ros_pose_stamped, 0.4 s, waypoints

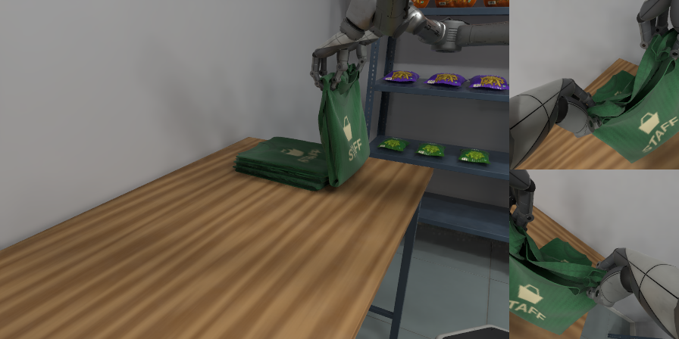R 645 -115 302, -4 0 -100, 100 0 -4, 5, tips 18 44 133, 26 64 135, 6 66 136, -11 59 132. L 643 79 303, -4 1 -100, -99 14 4, 2, tips 18 -45 133, 25 -63 136, 6 -64 135, -11 -59 132. Base. Camera 258 1124 475, 48 -80 -36, -86 -52 0
right_pose: {position: {x: 0.6449, y: -0.1151, z: 0.3022}, orientation: {x: -0.707, y: -0.707, z: 0.013, w: 0.016}}
right_gripper: {position: 0.0046}
right_thumb: {thumb_x: 0.0176, thumb_y: 0.0440, thumb_z: 0.1331}
right_index: {index_x: 0.0261, index_y: 0.0642, index_z: 0.1354}
right_middle: {middle_x: 0.0064, middle_y: 0.0656, middle_z: 0.1357}
right_ring: {ring_x: -0.0113, ring_y: 0.0592, ring_z: 0.1317}
left_pose: {position: {x: 0.6431, y: 0.0787, z: 0.3029}, orientation: {x: 0.655, y: -0.755, z: -0.015, w: 0.011}}
left_gripper: {position: 0.0020}
left_thumb: {thumb_x: 0.0178, thumb_y: -0.0453, thumb_z: 0.1326}
left_index: {index_x: 0.0253, index_y: -0.0632, index_z: 0.1357}
left_middle: {middle_x: 0.0058, middle_y: -0.0639, middle_z: 0.1353}
left_ring: {ring_x: -0.0114, ring_y: -0.0586, ring_z: 0.1315}
base: {forward: 0.0000, left: 0.0000, turn_left: 0.000}

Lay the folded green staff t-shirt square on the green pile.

right_pose: {position: {x: 0.7485, y: -0.1148, z: 0.2808}, orientation: {x: -0.703, y: -0.704, z: 0.074, w: 0.074}}
right_gripper: {position: 0.0000}
right_thumb: {thumb_x: 0.0196, thumb_y: 0.0660, thumb_z: 0.1239}
right_index: {index_x: 0.0232, index_y: 0.0490, index_z: 0.1296}
right_middle: {middle_x: 0.0066, middle_y: 0.0570, middle_z: 0.1324}
right_ring: {ring_x: -0.0113, ring_y: 0.0585, ring_z: 0.1317}
left_pose: {position: {x: 0.7474, y: 0.0787, z: 0.2812}, orientation: {x: 0.651, y: -0.752, z: -0.079, w: 0.067}}
left_gripper: {position: 0.0000}
left_thumb: {thumb_x: 0.0198, thumb_y: -0.0653, thumb_z: 0.1233}
left_index: {index_x: 0.0229, index_y: -0.0480, index_z: 0.1296}
left_middle: {middle_x: 0.0063, middle_y: -0.0568, middle_z: 0.1324}
left_ring: {ring_x: -0.0114, ring_y: -0.0575, ring_z: 0.1317}
base: {forward: 0.0001, left: 0.0000, turn_left: 0.000}
